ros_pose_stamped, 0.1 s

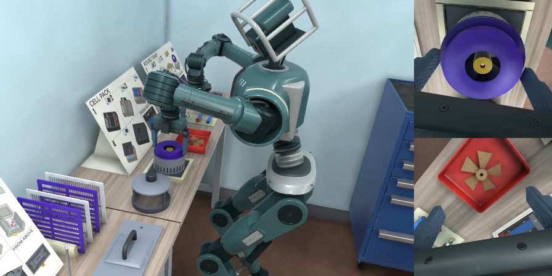R 322 -133 147, 0 1 -100, 51 86 0, 110. L 353 97 96, -1 0 -100, -98 17 1, 110. Base. Camera 13 1313 807, 15 -87 -47, -98 -20 7
right_pose: {position: {x: 0.3217, y: -0.1332, z: 0.1475}, orientation: {x: -0.264, y: -0.964, z: -0.002, w: 0.003}}
right_gripper: {position: 0.1100}
left_pose: {position: {x: 0.3534, y: 0.0967, z: 0.0959}, orientation: {x: 0.643, y: -0.766, z: -0.005, w: 0.002}}
left_gripper: {position: 0.1098}
base: {forward: 0.0000, left: 0.0000, turn_left: 0.000}

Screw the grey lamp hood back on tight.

left_pose: {position: {x: 0.3534, y: 0.0967, z: 0.1059}, orientation: {x: 0.643, y: -0.766, z: -0.005, w: 0.002}}
base: {forward: -0.0001, left: 0.0000, turn_left: 0.000}
